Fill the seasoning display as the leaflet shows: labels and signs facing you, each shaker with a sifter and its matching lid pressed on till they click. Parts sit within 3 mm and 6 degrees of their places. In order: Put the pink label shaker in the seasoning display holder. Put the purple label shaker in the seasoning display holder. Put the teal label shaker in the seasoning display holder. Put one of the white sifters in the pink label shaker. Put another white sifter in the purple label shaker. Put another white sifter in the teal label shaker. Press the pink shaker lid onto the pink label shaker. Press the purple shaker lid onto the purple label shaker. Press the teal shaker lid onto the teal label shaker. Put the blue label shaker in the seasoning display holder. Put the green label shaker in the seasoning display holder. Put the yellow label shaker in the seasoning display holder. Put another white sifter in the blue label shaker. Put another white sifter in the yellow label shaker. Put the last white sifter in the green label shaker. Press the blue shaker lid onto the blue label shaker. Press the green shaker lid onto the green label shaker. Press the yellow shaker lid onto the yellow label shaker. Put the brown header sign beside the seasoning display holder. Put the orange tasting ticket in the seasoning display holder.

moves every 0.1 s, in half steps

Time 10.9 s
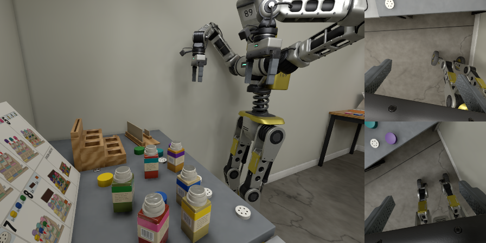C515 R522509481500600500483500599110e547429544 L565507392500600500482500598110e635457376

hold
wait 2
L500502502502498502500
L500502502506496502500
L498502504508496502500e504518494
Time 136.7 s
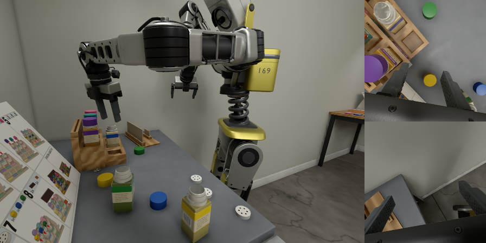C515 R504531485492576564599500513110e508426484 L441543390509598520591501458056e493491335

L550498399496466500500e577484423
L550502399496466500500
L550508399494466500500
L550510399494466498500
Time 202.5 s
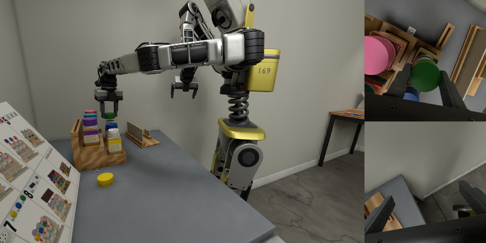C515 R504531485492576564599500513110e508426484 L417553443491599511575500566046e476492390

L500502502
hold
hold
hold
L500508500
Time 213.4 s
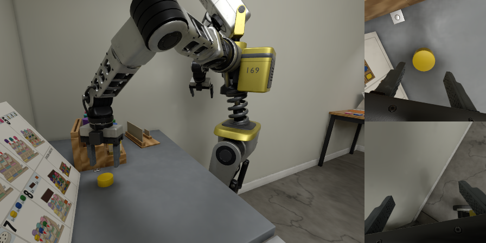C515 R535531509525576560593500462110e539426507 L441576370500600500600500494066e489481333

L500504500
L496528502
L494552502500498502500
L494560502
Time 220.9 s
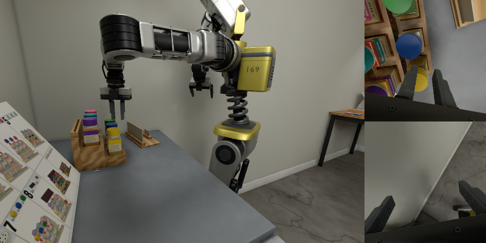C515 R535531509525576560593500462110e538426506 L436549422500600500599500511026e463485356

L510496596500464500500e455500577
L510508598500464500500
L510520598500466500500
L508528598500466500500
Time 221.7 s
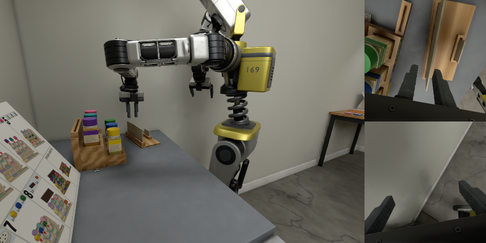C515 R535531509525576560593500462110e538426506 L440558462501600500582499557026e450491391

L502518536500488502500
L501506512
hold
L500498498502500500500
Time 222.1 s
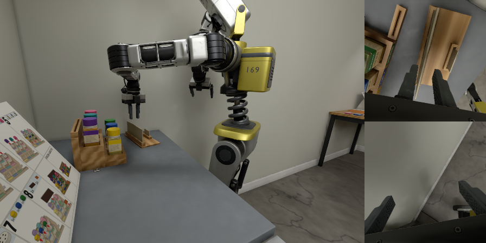C515 R535531509525576560593500462110e538426506 L440560466500600500579500561026e450492396

L498504500
L498528498
L496550498e502516506
L498560498e503518510
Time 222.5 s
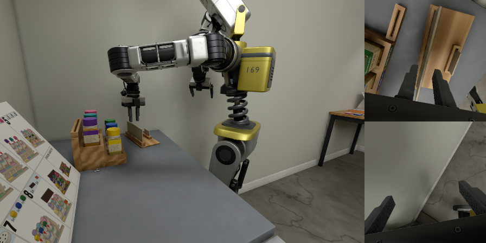C515 R535531509525576560593500462110e538426506 L439565466500600500579500562026e451494396

L498554500
L500540500
L500526500
L500512500
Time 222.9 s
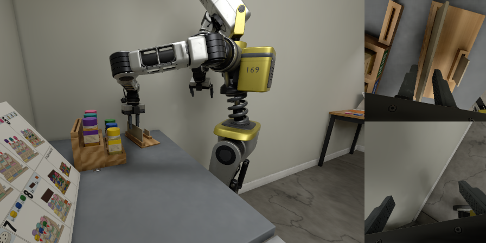C515 R535531509525576560593500462110e538426506 L439574466500600500579499561026e451498398

hold
L500500500
L500500500500500500474
hold
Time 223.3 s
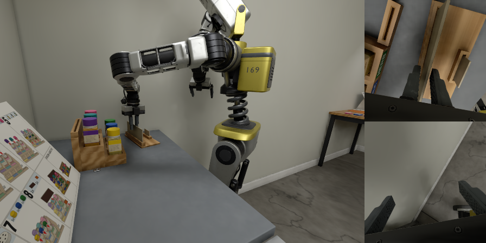C515 R535531509525576560593500462110e538426506 L439575466500600500579499561004e451498398

hold
hold
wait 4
L498498498
hold
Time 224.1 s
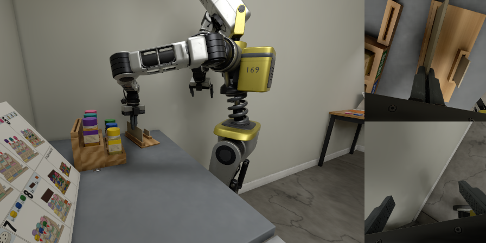C515 R535531509525576560593500462110e538426506 L439574466501600501579499561003e451498398

hold
L500500500
hold
L500494500
L500462498500500502500
L496426494
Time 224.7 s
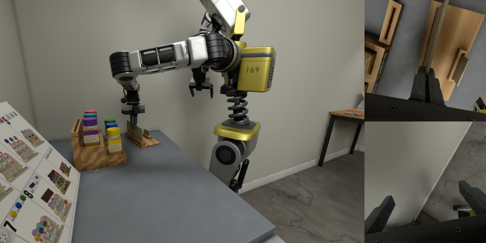C515 R535531509525576560593500462110e538426506 L439572466500600501579500561003e451497397

L483408477498502502500
L470408460498504500500
L461410448500506498500
L459414444500506498500e503456452
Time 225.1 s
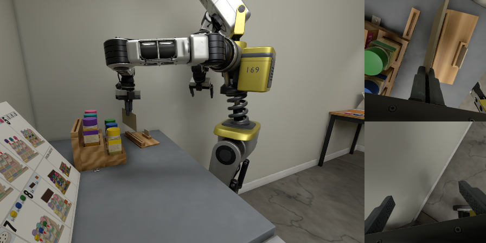C515 R535531509525576560593500462110e538426506 L434552458499600500580500559003e451488388

L456416443500506500500
L454418441498506500500
L452422435498506500500
L448428431500506500500
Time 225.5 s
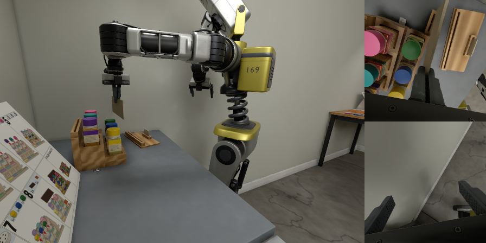C515 R535531509525576560593500462110e538426506 L424534445499600500583500556003e452481379

L443442425500508500500
L437454420500508500500
L435476416498508500500
L433494414498508500500e512494473
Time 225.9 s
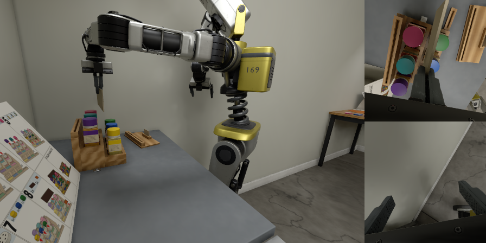C515 R535531509525576560593500462110e538426506 L411525429500600500586500551003e455478371

L433510412500510502500e507500480
L437522418500508502500e507504484
L456548443498506500500
L476562469
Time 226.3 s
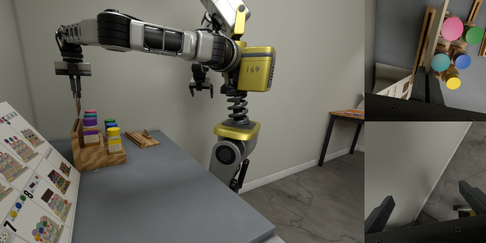C515 R535531509525576560593500462110e538426506 L399530412500600500589500546003e456479368

L491544491500502502500
L498516498
hold
hold
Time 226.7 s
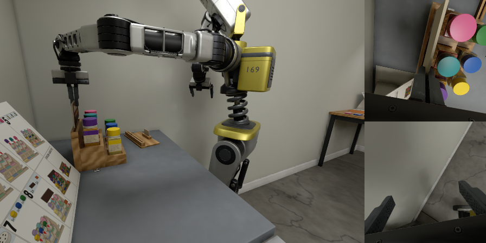C515 R535531509525576560593500462110e538426506 L398536411499600500589501545003e456481368

hold
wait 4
L498504502496500496500
L496510502494500494500
L498516502494500496500
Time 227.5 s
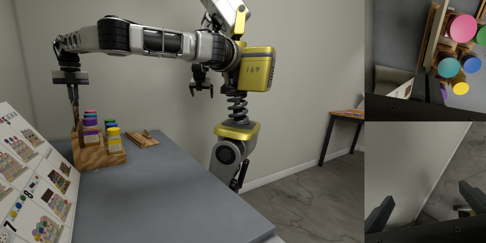C515 R535531509525576560593500462110e538426506 L397536411502600498589500545003e455481370

L498518500
L500514500
L500508500
L498504504
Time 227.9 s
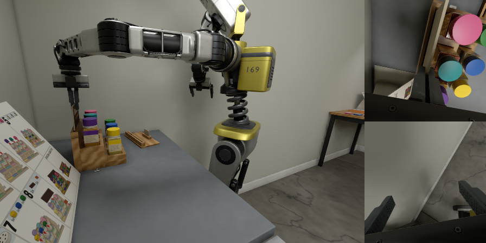C515 R535531509525576560593500462110e538426506 L397539411502600497589500545003e455482371

L496502506
L496504504502500502500
L500506500506500504500
L502506498508500504500
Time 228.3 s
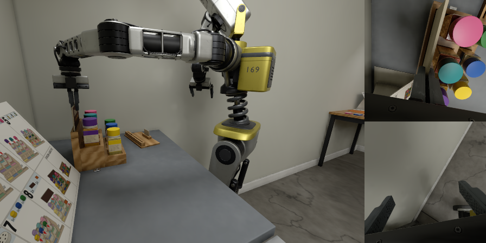C515 R535531509525576560593500462110e538426506 L397540412501600498589500545003e455483371

L502506498
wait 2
L500500500
hold
L500502500
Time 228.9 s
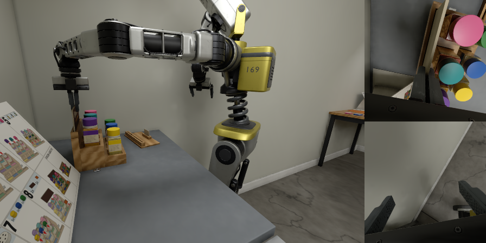C515 R535531509525576560593500462110e538426506 L397541411500600500589500545003e456483369

L500514500
L500526500
L500522500
hold
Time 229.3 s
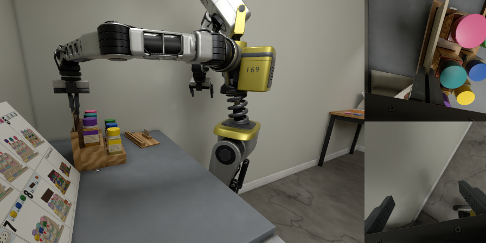C515 R536531509525576560593500462110e538426506 L397544411500600500589500545003e455484370

hold
hold
L500502500
L500500500500500500512
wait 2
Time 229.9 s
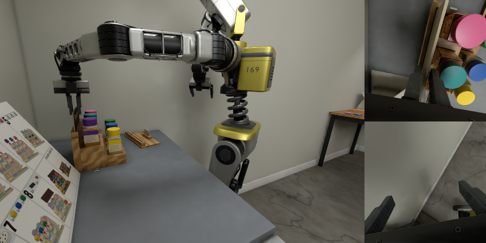C515 R535531509525576560593500462110e538426506 L397544412500600500589500545015e456484370

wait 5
L500500498
hold
hold
hold
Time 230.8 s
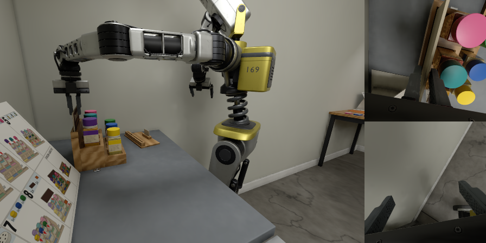C515 R535531509525576560593500462110e538426506 L397544411500600500589500545015e456484369

L506466508
L517440519500498500510
L541460546500496500500e500482494
L560506568500494500500e498494502
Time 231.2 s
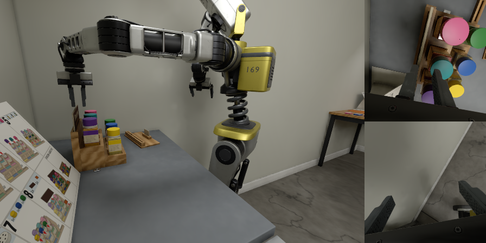C515 R536531509525576560593500462110e538426506 L401536416500600500589500546025e456482369

L569530582500494500500
L571534584500492498500
L571534584500492498500
L573534582500494500500
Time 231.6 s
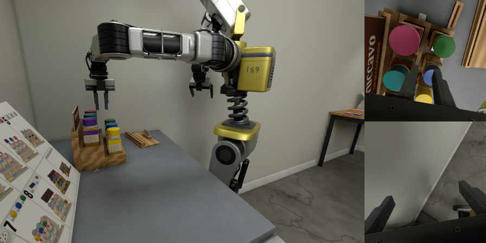C515 R535531509525576560593500462110e538426506 L416543433500600500586500551025e454484373

L571534582502494500500
L571534582502492498500e487512547
L571534582500492498500e487510553
L571534582500494500500e488512561
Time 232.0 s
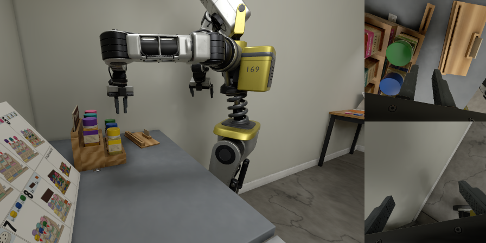C515 R535531509525576560593500462110e538425506 L431550451500600500583500555025e452487382

L571534582500494500500
L571532584500494500500
L571534582500492500500
L567536578500492500500
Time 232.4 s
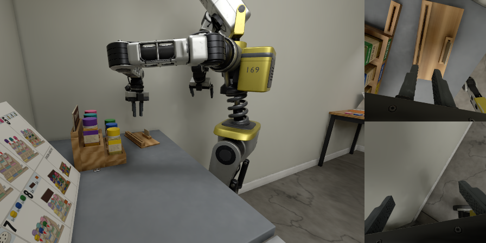C515 R535531509525576560593500462110e538426506 L446558469500600499580500559025e450491398

L552548559
L532556538502498500500
L515540517
L504514504
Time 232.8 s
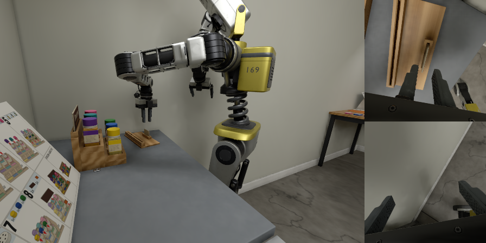C515 R535531509525576560593500462110e538426506 L454567478500600500579500561025e452497407

hold
hold
L498526498e502506504
L496554498e505516510
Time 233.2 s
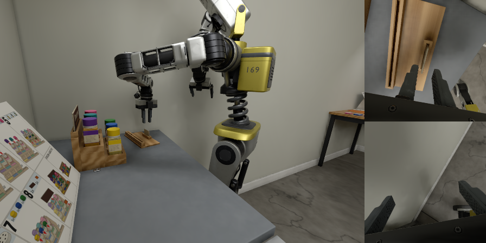C515 R536531509525576560593500462110e538426506 L454569477500600500579500561025e452498407

L498564498e507524510
L500554498e508528508
L500538500
L500526500
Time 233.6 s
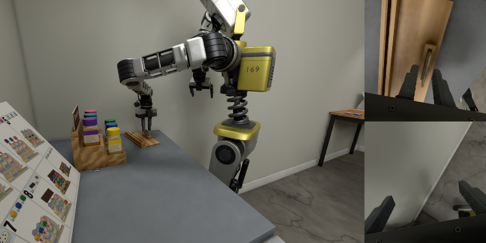C515 R535531509525576560593500462110e538425506 L454581477500600500579500561025e453503409

L498514500
hold
L500500500
L500500500500500500475
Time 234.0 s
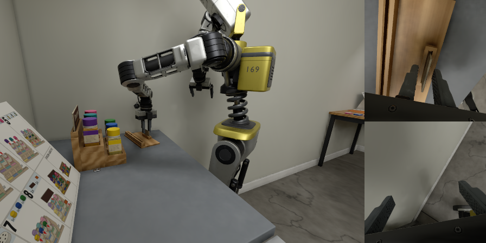C515 R535531509525576560593500462110e538425506 L454583477500600500579500561025e454504409

L500500500
hold
hold
hold
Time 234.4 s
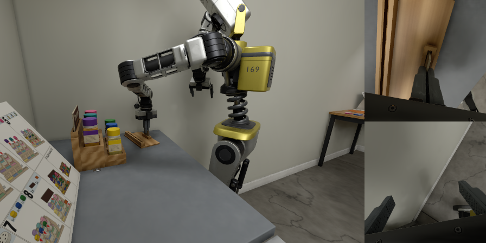C515 R535531509525576560593500462110e538425506 L454583477500600500579500561002e454504409

hold
L498464498
L488432497
L453438485500506500500
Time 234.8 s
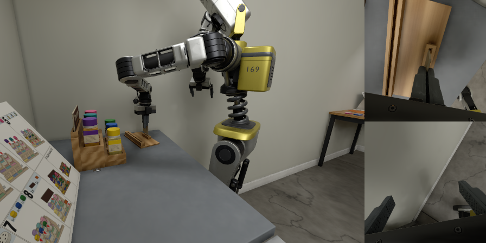C515 R535531509525576560593500462110e538425506 L453575477500600500579500561002e453500407

L422468473498512498500
L400490466500514500500
L396498464500514500500
L394500464500514500500e498490496
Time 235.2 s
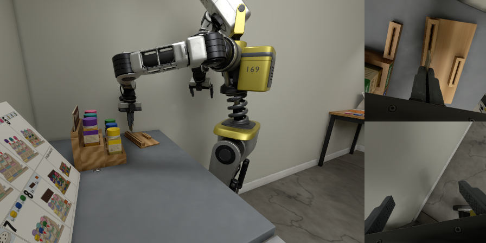C515 R535531509525576560593500462110e538425506 L434571470501600500584500554002e452498403

L398502466500514502500
L416512473500514502500
L439520480500510502500
L467516490
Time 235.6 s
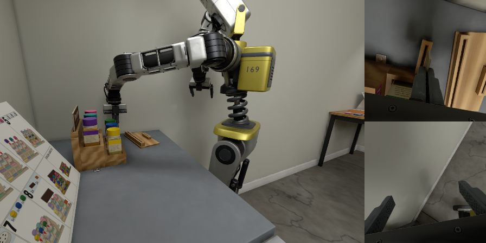C515 R535531509525576560593500462110e538425506 L415574464500600500589500546002e452498405

hold
hold
hold
L500512500492502494500
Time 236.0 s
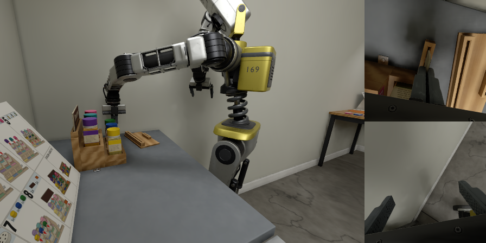C515 R535531509525576560593500462110e538425506 L414574464500600500589500545002e452499406

L502522502483502491500
L504524502486502493500
L502520502492502496500
L500516500
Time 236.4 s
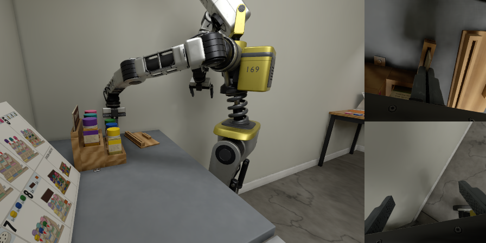C515 R535531509525576560593500462110e538425506 L414579464505599491590500544002e454501415

L498510502
L498506506
L496502508502500502500
L496504506510500505500
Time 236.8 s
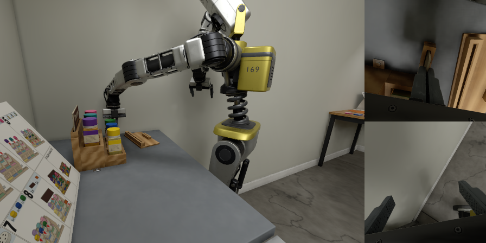C515 R535531509525576560593500462110e538426506 L414580465504600491590500544002e455502417

L500506500516500507500
L502506498514500507500
L502506498508500504500
L502504498
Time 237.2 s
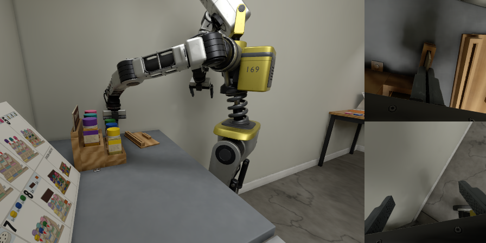C515 R535531509525576560593500462110e538426506 L414581464500600500590500544002e453502409

hold
hold
hold
L500508498
L500514498
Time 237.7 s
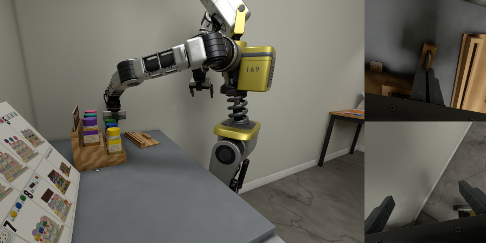C515 R535531509525576560593500462110e538426506 L414583464500600500590500544002e453503409

L500512500
hold
hold
L500504500
L500502500500500500512
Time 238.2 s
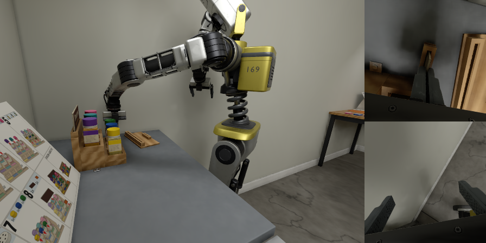C515 R536531509525576560593500462110e538426506 L414583464500600500590500544002e454503409

hold
hold
hold
hold
hold
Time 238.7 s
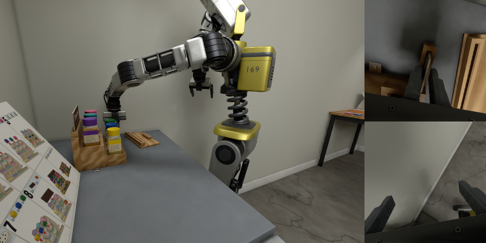C515 R535531509525576560593500462110e538426506 L415583464500600500590500544014e454503409

L500468500
L500436500e487464481
L498414500e485452479
L500410500500500498540e489454481
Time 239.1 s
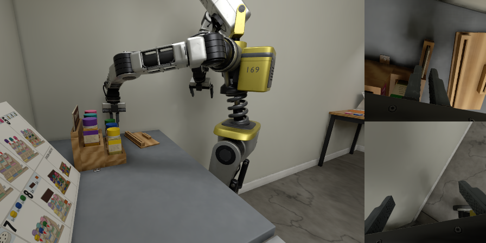C515 R535531509525576560593500462110e538426506 L414569464500600500590500544014e451497405

L500406502500500498540e491456485
L500408500500500500538e491458489
L500420500e495460488
L500434500e498472492
